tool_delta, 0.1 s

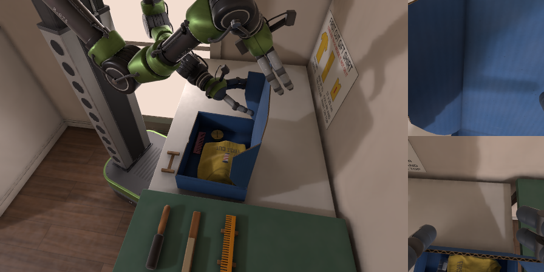R 179 338 473, 59 80 -13, -6 -11 -99, 76, tips 0 -47 145, 12 46 147, -12 46 147. L 144 519 607, 95 30 -9, -10 0 -100, 123, tips 0 70 145, 12 -70 147, -12 -69 147. Base. Camera 730, -1 76 65, 100 2 0

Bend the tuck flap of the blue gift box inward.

R493499507500500500501t500500500i500500500m500500500 L502502506500500500499t500500500i500501500m500500500 B500500500
